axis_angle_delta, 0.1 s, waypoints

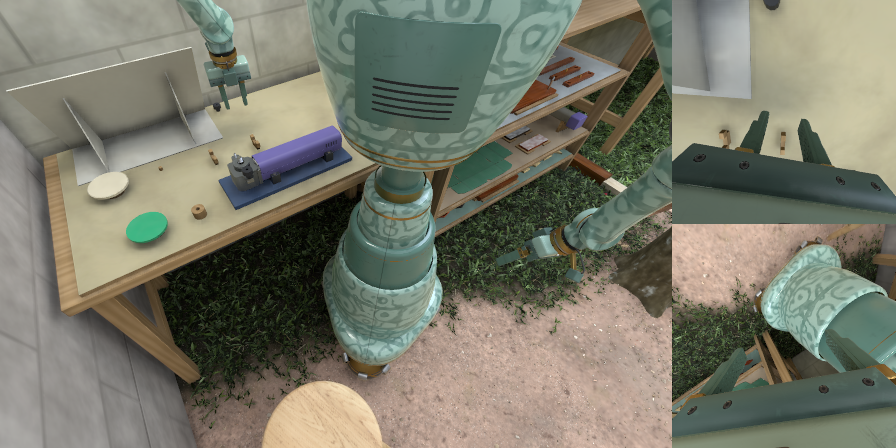R -23 -343 644, 11 44 -89, -53 78 32, 110. L 164 512 876, 5 3 -100, 61 -80 0, 42. Base. Camera -634 -12 1408, 61 17 -77, 26 -97 -1

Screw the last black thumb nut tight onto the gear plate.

right position: 0.0 0.0 0.0; rotation: 0.64 -0.67 0.36 0.9
left position: 2.5 1.6 -0.5; rotation: 0.00 0.00 1.00 13.8
base: 0.0 0.0 -0.1
